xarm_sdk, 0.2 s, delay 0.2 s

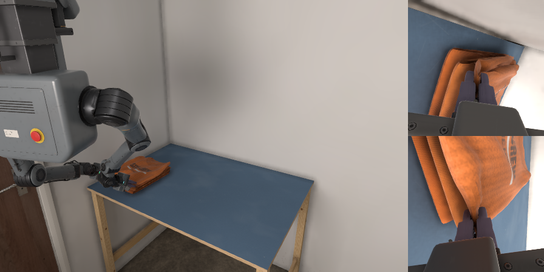R 515 -2 62, 78 -25 -57, 55 -18 82, 9. L 599 208 61, 81 -14 -57, 56 -10 82, 8. Base. Camera -723 -718 892, 91 21 -37, 22 -97 -1
right.set_servo_cartesian([515.2, -2.5, 62.0, 125.1, 0.0, 72.2])
right.set_gripper_position(78)
left.set_servo_cartesian([598.8, 208.0, 61.3, 124.8, 0.1, 80.0])
left.set_gripper_position(75)
base.move(0.0, 0.0, 0.0)

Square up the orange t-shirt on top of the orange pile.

right.set_servo_cartesian([514.8, -2.3, 61.4, 125.1, 0.0, 72.2])
right.set_gripper_position(214)
left.set_servo_cartesian([598.6, 207.9, 60.9, 124.9, 0.1, 80.0])
left.set_gripper_position(210)
base.move(-0.1, 0.0, 0.0)
